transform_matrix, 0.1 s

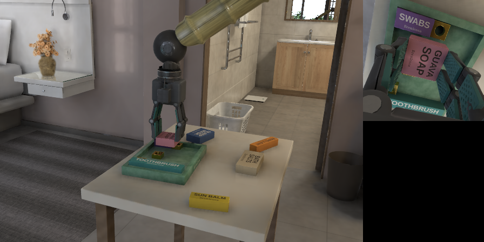R 877 -137 74, 0 0 -100, -99 -13 0, 54. Camera 465 686 394, 39 -87 -30, -91 -42 3
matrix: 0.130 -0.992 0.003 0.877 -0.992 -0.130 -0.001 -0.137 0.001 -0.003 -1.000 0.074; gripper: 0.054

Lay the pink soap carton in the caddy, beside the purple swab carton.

matrix: 0.131 -0.991 0.002 0.877 -0.991 -0.131 -0.001 -0.137 0.001 -0.001 -1.000 0.071; gripper: 0.050
